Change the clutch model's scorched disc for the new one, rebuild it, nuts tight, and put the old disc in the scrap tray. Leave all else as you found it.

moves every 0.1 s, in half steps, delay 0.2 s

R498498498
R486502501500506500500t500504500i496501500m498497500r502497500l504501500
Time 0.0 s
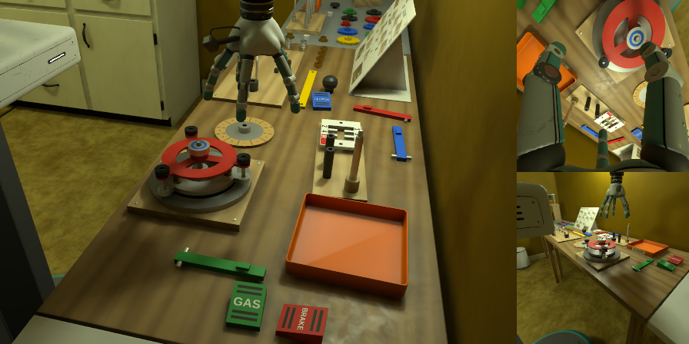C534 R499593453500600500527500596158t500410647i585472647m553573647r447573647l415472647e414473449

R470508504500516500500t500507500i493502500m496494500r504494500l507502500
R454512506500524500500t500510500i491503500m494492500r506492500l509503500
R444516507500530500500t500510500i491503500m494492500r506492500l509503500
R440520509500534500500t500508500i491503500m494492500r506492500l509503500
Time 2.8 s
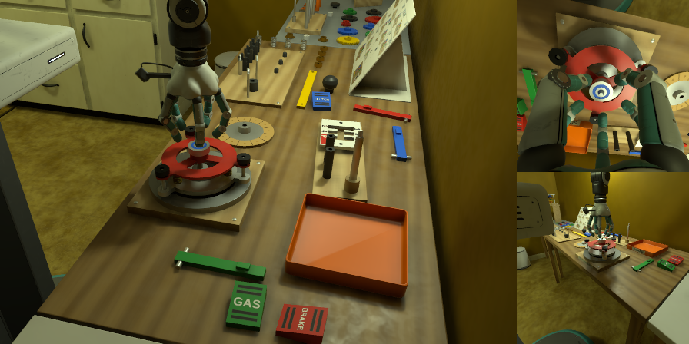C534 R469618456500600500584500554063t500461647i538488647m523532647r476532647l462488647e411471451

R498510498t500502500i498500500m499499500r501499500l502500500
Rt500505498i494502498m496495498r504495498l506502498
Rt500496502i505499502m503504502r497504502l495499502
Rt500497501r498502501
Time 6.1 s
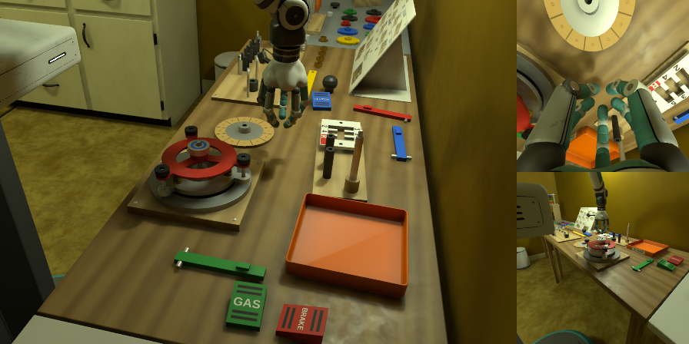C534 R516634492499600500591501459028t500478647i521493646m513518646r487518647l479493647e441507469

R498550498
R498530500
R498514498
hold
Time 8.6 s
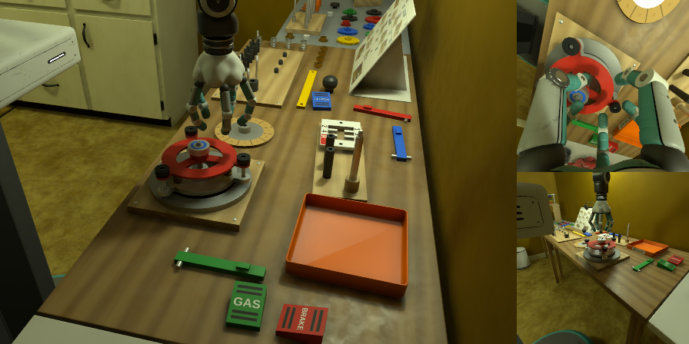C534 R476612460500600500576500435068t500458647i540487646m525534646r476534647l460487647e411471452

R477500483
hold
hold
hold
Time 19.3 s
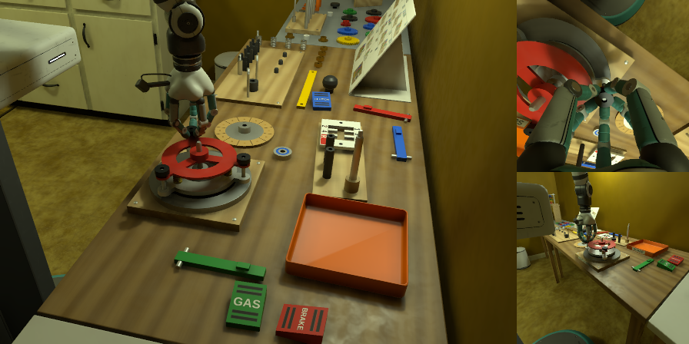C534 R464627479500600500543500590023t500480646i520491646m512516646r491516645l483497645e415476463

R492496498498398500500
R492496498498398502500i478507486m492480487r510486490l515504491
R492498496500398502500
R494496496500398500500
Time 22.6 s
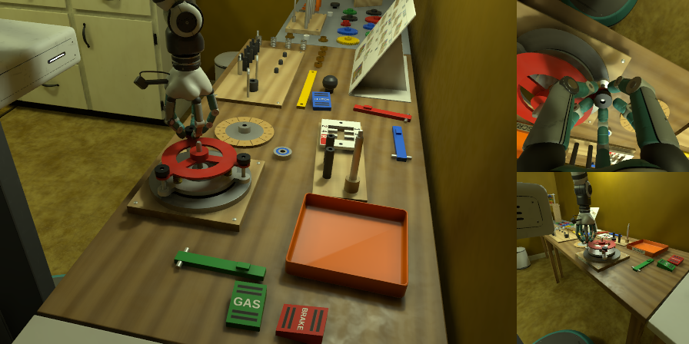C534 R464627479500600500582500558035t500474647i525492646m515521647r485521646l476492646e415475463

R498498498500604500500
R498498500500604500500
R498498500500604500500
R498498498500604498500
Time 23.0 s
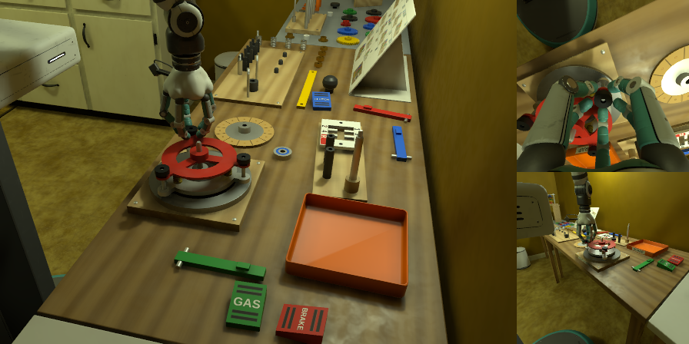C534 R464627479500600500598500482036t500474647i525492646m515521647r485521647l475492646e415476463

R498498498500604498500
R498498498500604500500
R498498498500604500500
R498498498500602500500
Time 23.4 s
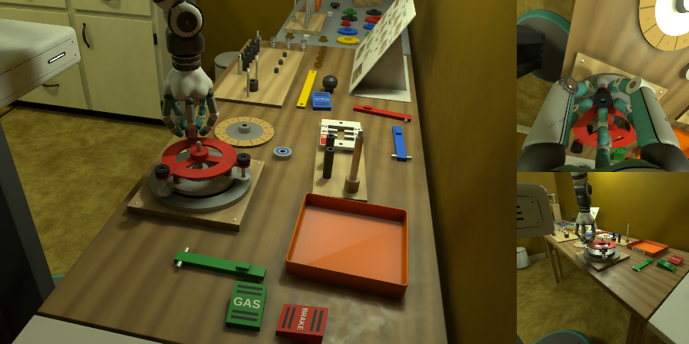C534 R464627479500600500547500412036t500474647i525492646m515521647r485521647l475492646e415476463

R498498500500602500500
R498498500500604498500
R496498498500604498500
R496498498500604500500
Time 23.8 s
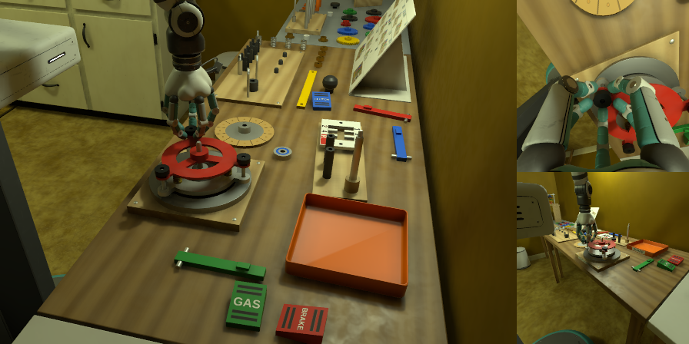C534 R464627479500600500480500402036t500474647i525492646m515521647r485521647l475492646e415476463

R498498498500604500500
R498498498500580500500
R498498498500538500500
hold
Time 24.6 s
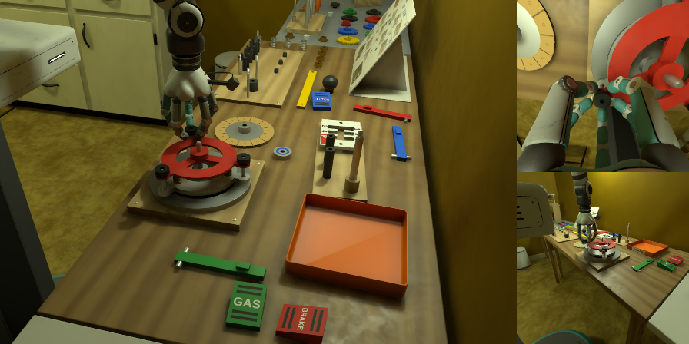C534 R464627479500600500413499452035t500474646i525492646m515521647r485521647l476492646e415476463

R498498498500486500500t500505500i495501500m497495500r503495500l504501500
R498498498500452500500t500504500i495501500r503496500l504502500
R498498498500416500500t500502499i497500499m498497499r503497498l502501499
R498498498500400500500t500505497i493502496m496493496r506493495l507502496
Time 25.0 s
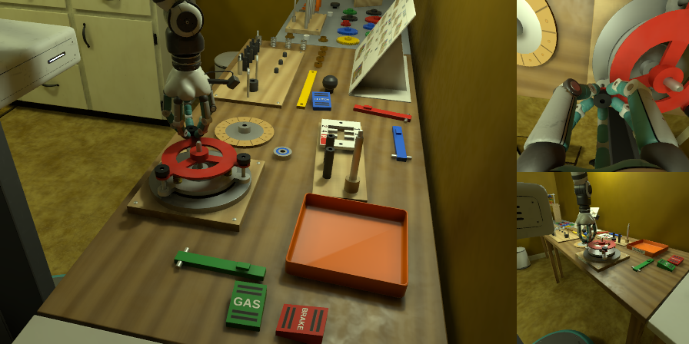C534 R464626479500600500429500430026t500479647i520494647m512517647r487517648l479493647e415475463

R498500498500396500500t500509495i488504493m493489493r509489492l512504493
R498498500500396500500t500511494i486505492m491488491r511488491l513505492
R498496500500396500500m492489492
R498496498500396500500l512504494
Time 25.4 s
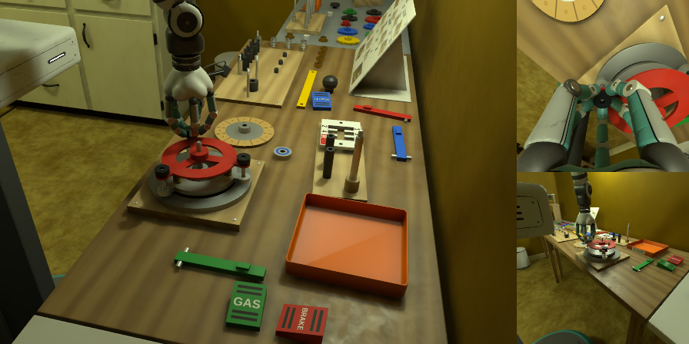C534 R464627479500600499490499401023t500480646i519494646m511515646r488516646l481494646e415476463

R496496498500396500500t500509495
R496496498500396500500l512503494
R498496498500396502500
R498496498500396502500
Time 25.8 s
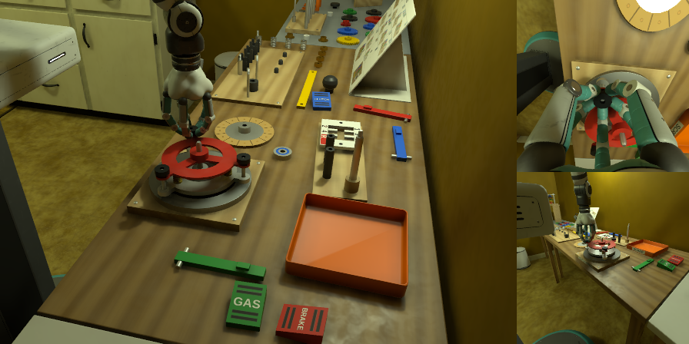C534 R464627479500600500571499430023t500480646i519494646m511515646r488516646l481494645e415475463

R496496498500396500500
R496496498500396500500
R498496498500396500500
R498496498500396500500
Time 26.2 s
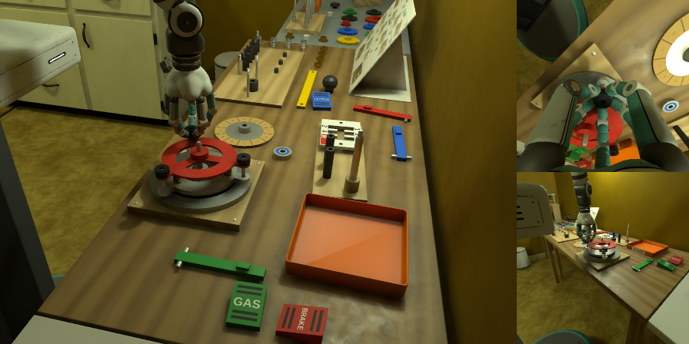C534 R464627479500600500600500492023t500480646i519494646m511515646r488516646l481494645e415475463

R498496498500396500500
R498496498500396500500
R498496498500396500500
R498496498500396500500
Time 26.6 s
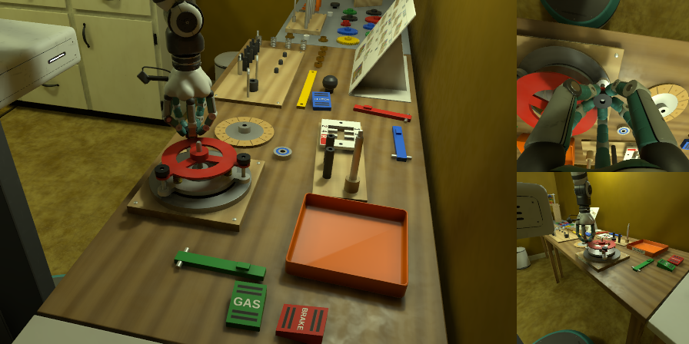C534 R464627479500600500576500565023t500480646i519494646m511515646r488516646l481494645e415475463

R498496498500396500500
R498496498500396500500
R498496498500396500500
R498496498500396500500
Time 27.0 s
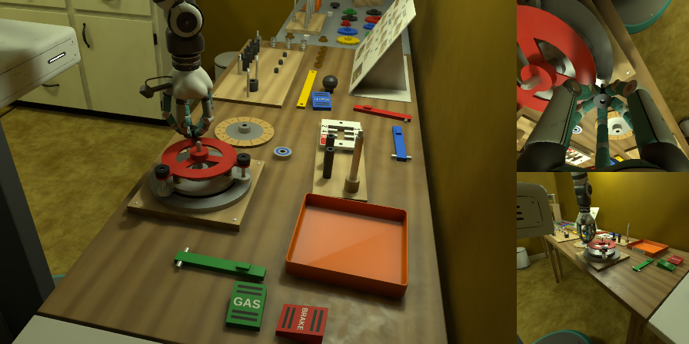C534 R464627479500600500506500600023t500480646i519494646m511515646r488516646l481494645e415475463

R498496498500396500500
R498496498500396500500
R498496498500396498500
R498496498500396498500i487505492r512489491l512502494
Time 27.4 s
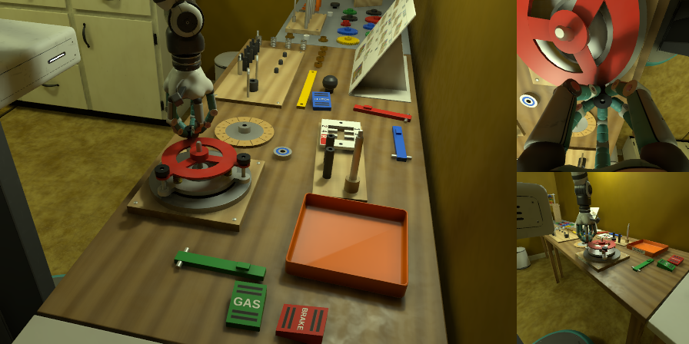C534 R463626479499600500433500574023t500480646i519494646m511515646r488516646l481494645e415476463

R498496498500396500500
R498496498500396500500
R498496498500424500500
R498496498500466500500
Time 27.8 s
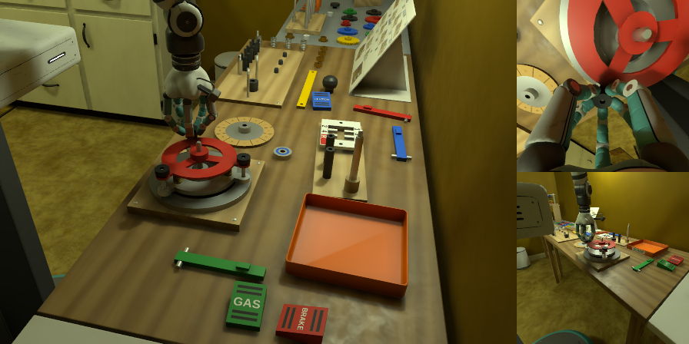C534 R463626479500600500400500497023t500480646i519494646m511515646r488516646l481493645e415475463

Rt500508496i490505494m493492494r510491493l510502495
Rt500506497i492504496m494494496r509493495l507501497
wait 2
Rr509492494
hold
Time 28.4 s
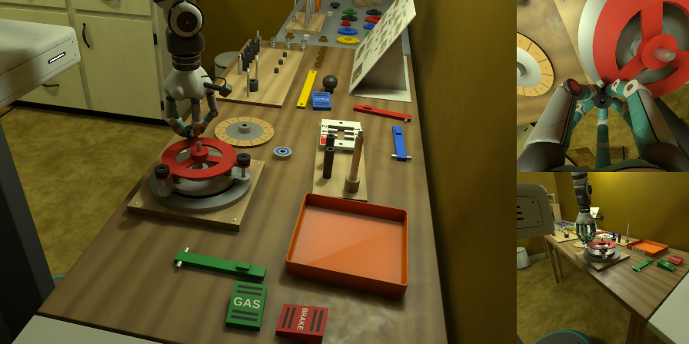C534 R464626479500600500401500489024t500480646i520494646m511516646r488517646l481493646e415475463

hold
R498496498500502500500t500505498i494503497m496495497r506494496l505501498
Rt500501499i498501499m499499499r502498499l502500499
R498496498500504500500t500499500i501500500m500501500r500501500l499500500
R498496498500514500500
R498496498500550500500t500499500i501500500m500501500r500501500
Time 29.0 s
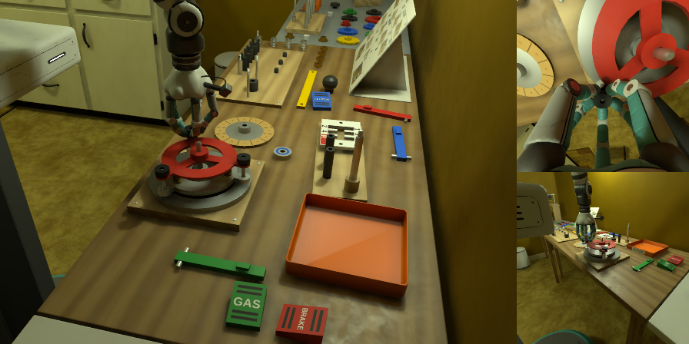C534 R464626479500600500400500491026t500479646i520494646m512517646r487517647l480493646e415475463

R498498498500584498500m501501500l499499500
R498498498500600498500t500497500i503499500m502503500r498502500l498498500
R496498500500604500500
R496498500500604500500
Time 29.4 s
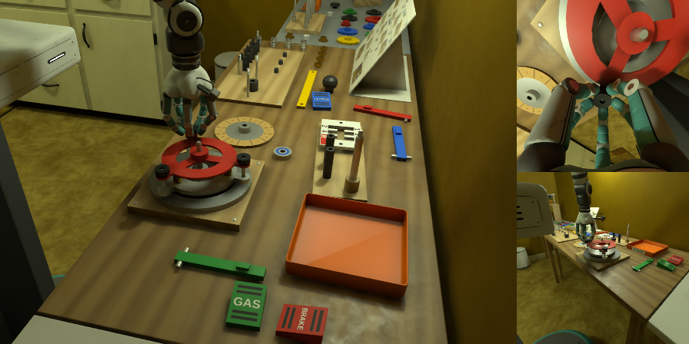C534 R464626479500600500415500553031t500476646i522493646m513519646r486519647l477492646e415475463

R498498498500604500500m501502500r499502500
R498498498500604500500t500499500i501499500m501501500l499500500
R498498498500604500500m501501500r499501500
R498498498500604500500t500499500l499500500
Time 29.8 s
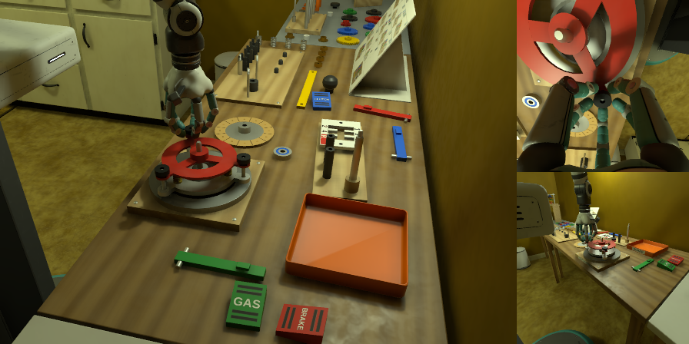C534 R463626479500600500479500598035t500475646i524492646m514521646r485521647l476492646e415475463

R498498498500604500500
R498498500500602500500l499500500
R498498500500602500500
R498498498500604498500i501500500
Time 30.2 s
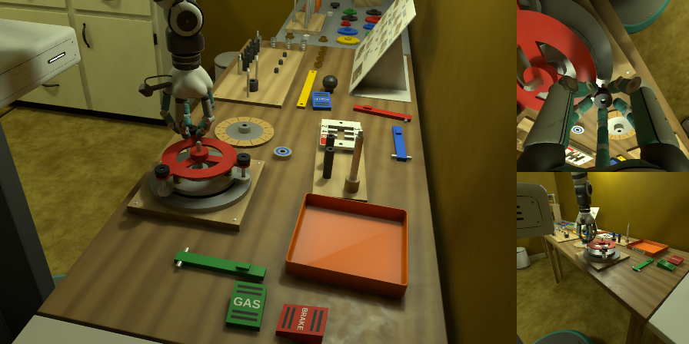C534 R464626479500600500555500584036t500474646i524492646m515521646r485521647l475492646e415475463

R498498498500604498500
R496498498500604500500
R498498498500604500500
R498498498500604500500
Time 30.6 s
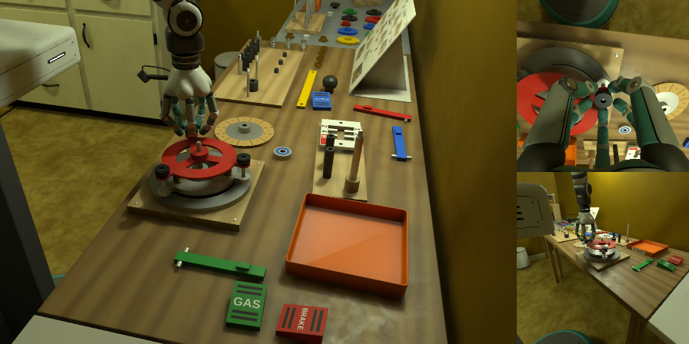C534 R463626479500600500598500519036t500474646i525492646m515521646r485521647l475492646e414475463

R498498498502604500500
R498498500500604500500
R498498500500604500500
R498498498500604498500
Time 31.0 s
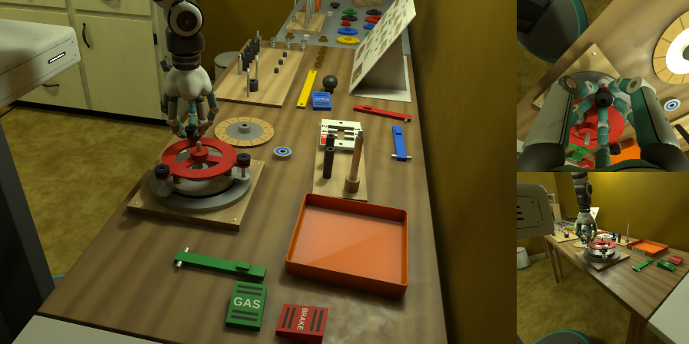C534 R463626479499600500588500452036t500474646i525492646m515521646r485521647l475492646e415475463

R498498498500604498500
R498498498500602500500
R498498498500602500500
R498498498500604500500
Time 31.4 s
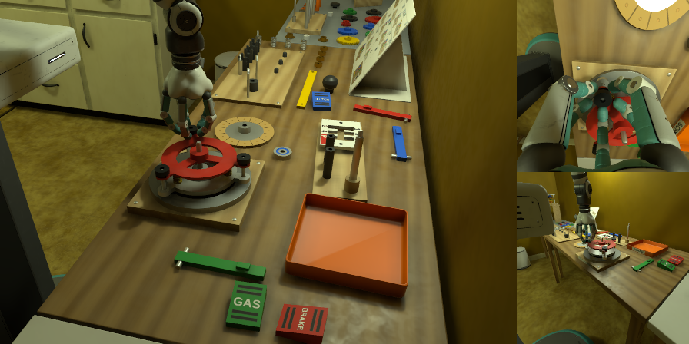C534 R464626479500600500527500404036t500474646i525492646m515521646r485521647l475492646e415475463

R496498500500604500500
R496498500500604500500
R498498498500604498500
R498498498500604498500
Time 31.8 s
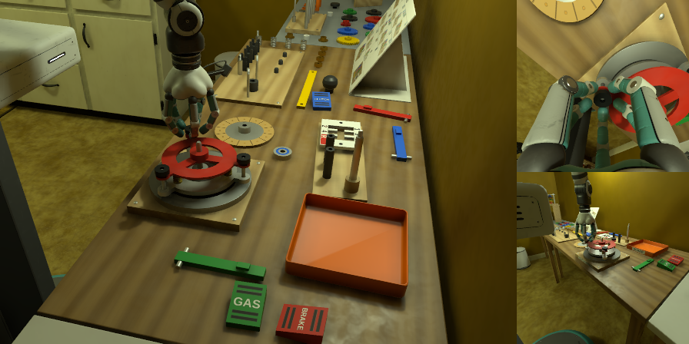C534 R463626479500600500442500419036t500474646i525492646m515521646r485521647l475492646e415475463

R498498498500576500500
R498498498500532500500
hold
R498498500500500500500
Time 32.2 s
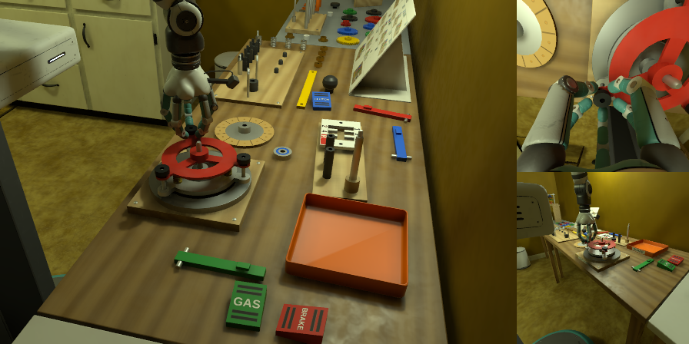C534 R464626479500600500413500451036t500474646i525492646m515521646r485521647l475492646e415475463

Rr501499499
Rt500503500i497501500m498497500r503496499l503501500
R498498498500498500500t500504500i496501500m498496500r503496500l504501500
R498498498500496500500t500504500m497496500l504501500
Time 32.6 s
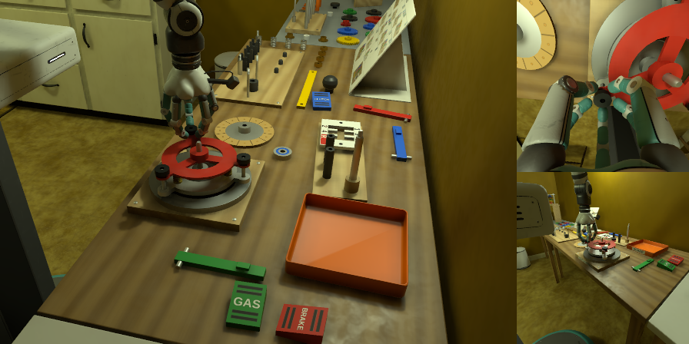C534 R464626479500600500413500451034t500475646i525492646m515521646r486520646l475492646e415475463

R498498498500494500500t500504500i496501500m497496500r503496500l505501500
R496498498500466500500t500504500i496501500m498497500l505502500
R496498498500428500500t500499500i496501500m500499500r500499500l500501500
R498500498500404500500t500503498i496501498m497495497r504496497l505503497
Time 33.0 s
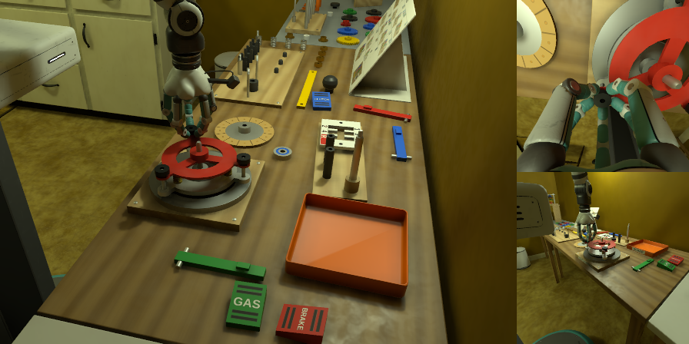C534 R464626479500600500419500441026t500479647i520493647m512517647r488516647l480492647e415475463

R498500498500396500500t500508496i491503495m493490494r507491494l511505494
R498498498502396500500t500511494i487504492m491487491r510488491l515506491
R498498498502396500500
R498498498500396500500t500510495i487503493m491488492r509489493
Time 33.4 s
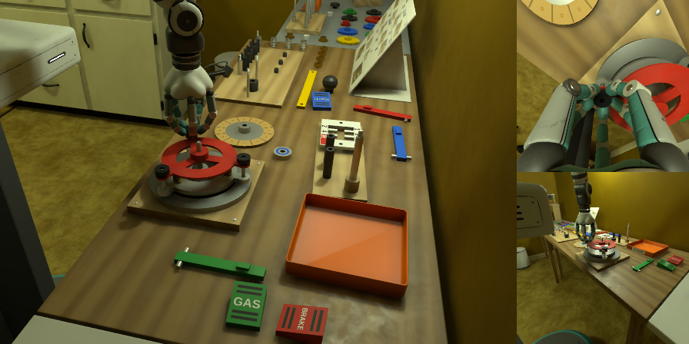C534 R464626479500600500482500402023t500480646i519495646m511516646r488515646l481493646e415475463

R498496498500396500500i487502493
R496496498500396500500r509490493
R496496498500396500500
R496496498500396500500
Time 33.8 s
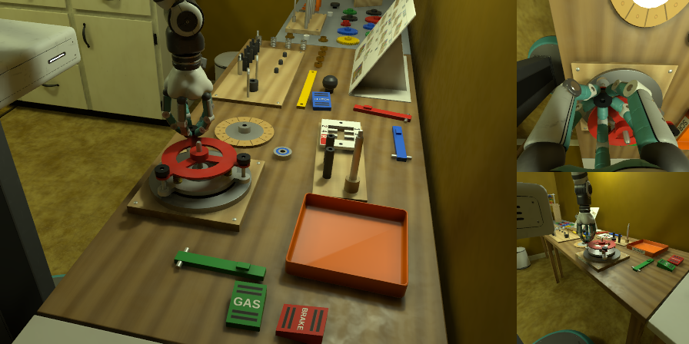C534 R464626479500600500566500425023t500480646i519494646m512516646r489515646l481493646e415475463

R496496498500396500500
R496496498500396500500
R496496498500396500500
R496496498500396500500
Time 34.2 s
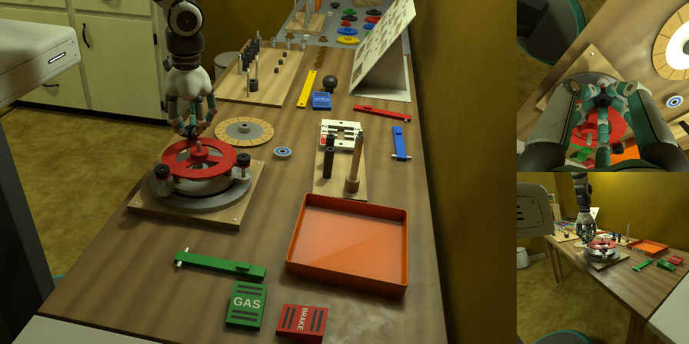C534 R464626479500600500600500494023t500480646i519494646m512516646r489515646l481493646e414475463

R496496498500396500500
R496496498500396500500
R496496498500396500500
R496496498500396500500i486501493
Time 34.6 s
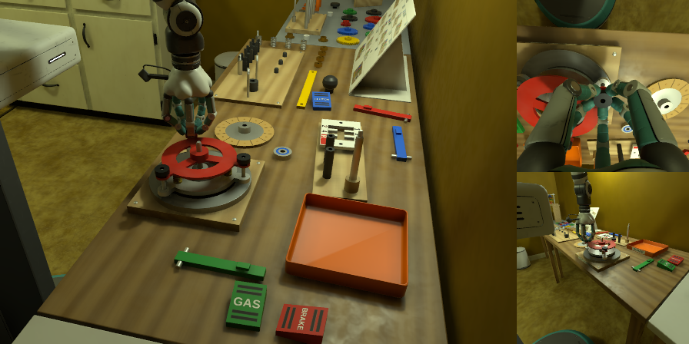C534 R464626479500600500574500567023t500480646i519495646m512516646r489515646l481493646e414475463

R496496496498396500500
R496496496498396500500
R496496498500396500500
R496496496500396500500
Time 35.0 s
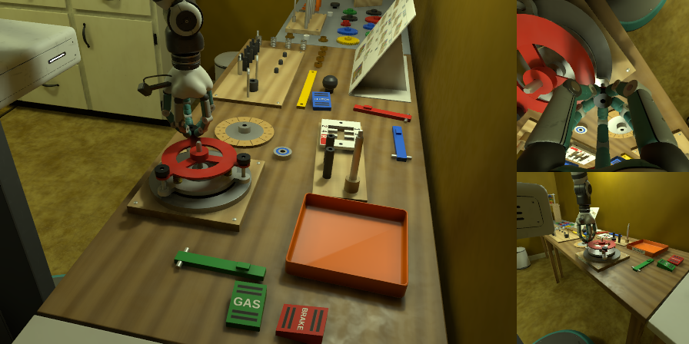C534 R464626479500600500514500599023t500480646i519494645m512516646r489515646l481494646e414475463

R498496496500398500500
R498498498500396500500
R498496498500396500500
R498496498500396500500
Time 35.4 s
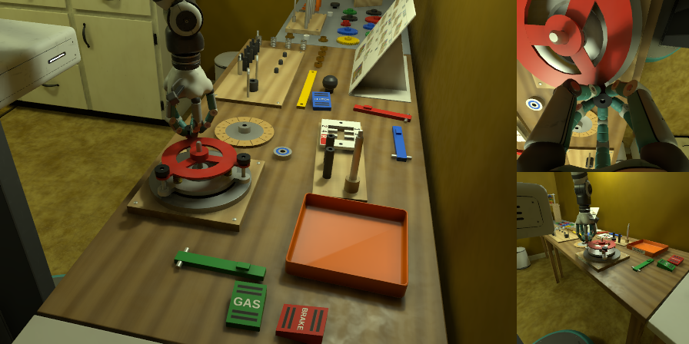C534 R464626479500600500432500573023t500480646i519494645m511516646r489515646l480494646e414475463

R498498498500396500500
R498496496500396500500
R498496498500410498500
R498498498500450498500
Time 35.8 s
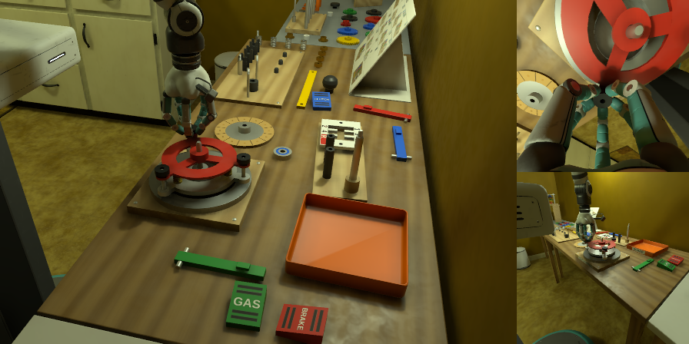C534 R463626479499600500401499512023t500480646i519494645m511516646r488515646l480493646e415475463

R498496498500484500500
Rt500508496i488499494m492490493r509491494l513505493
Rt500506497i491498496m493492495r508494496l510504495
Rt500504498i494499497m495495497r505496497l507503497
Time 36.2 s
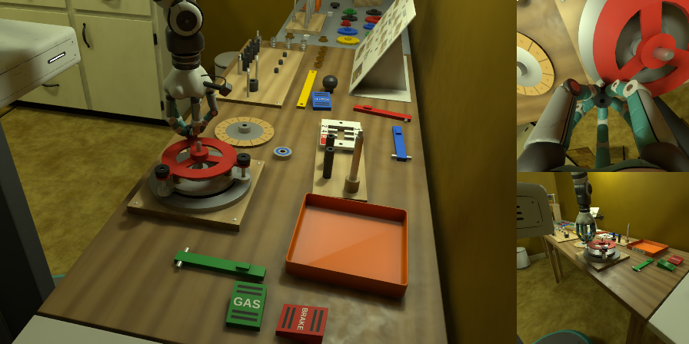C534 R463626479500600500401500489023t500480646i519494645m511516646r489515646l480493646e415475463

Rt500501499i498500499m499499499r501499499l502501499
R498498498500504500500t500500499i500501500m500500499r499500500l500500499
R498498498500506500500t500500499m500500499
R498498498500520500500t500499500i501500500m500501500r500500499l499500500
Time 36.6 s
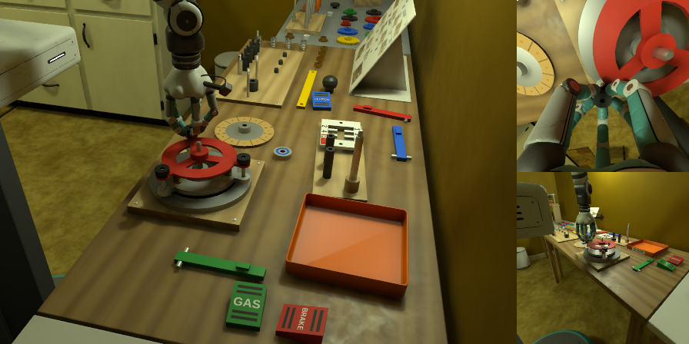C534 R463626479500600500400500491026t500479646i520494646m512517646r488516646l479493646e414475463

R498498498500556498500m500501500r500501500
R498498498500588498500t500497500i503499500m502503500r498503500l497499500
R498498498500602500500t500497500
R498498498500604500500t500498500r498501499l498499500
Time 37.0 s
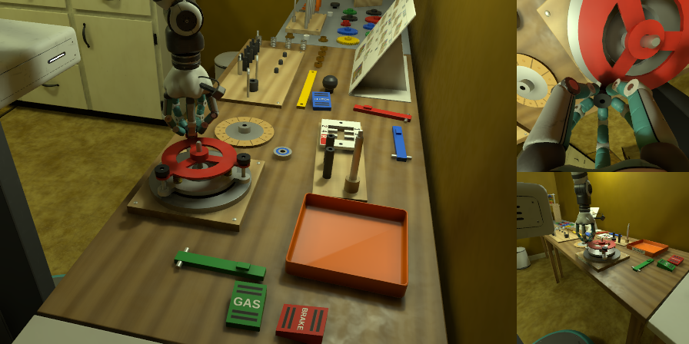C534 R463626479500600500405500530029t500477646i521494646m513518646r487518647l478493646e414475463

R498498500500604500500r498501500
R496498500500604500500i501499500m501501500
R498498498500604500500t500499500i501499500r499501500
R498498498500604500500i502499500r500501500l499500500
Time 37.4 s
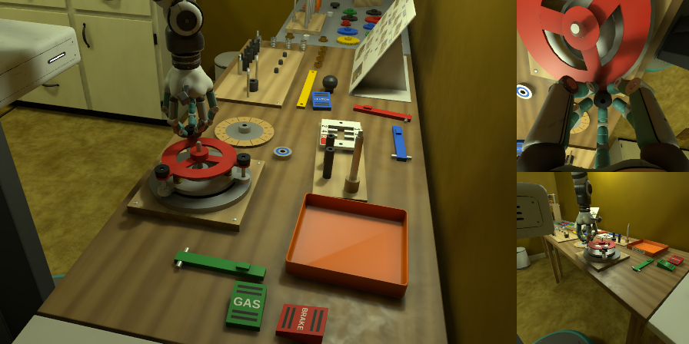C534 R463626479500600500455500589034t500475646i523493646m515520646r485520646l476492646e414475463

R498498498500604500500
R498498498500604500500t500499501
R498498500500604500500i500500501
R498498500500604500500
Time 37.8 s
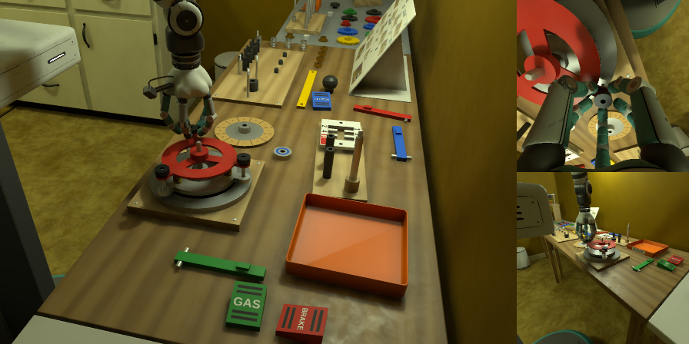C534 R464626479500600500532500595036t500474646i525492646m515521646r485521646l475492646e414475463

R498498498500602500500
R498498498500602500500
R498498498500604498500
R498498498500604498500
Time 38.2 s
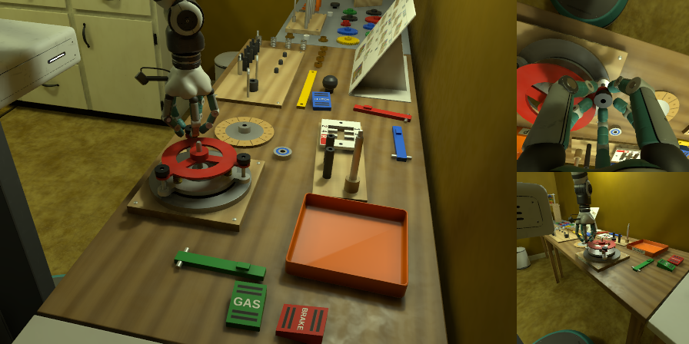C534 R464626479500600500594500535036t500473647i525492647m515521646r485521646l475492646e414475463

R496498498500604500500
R498498498500604500500
R498498500500604500500
R498498500502604500500
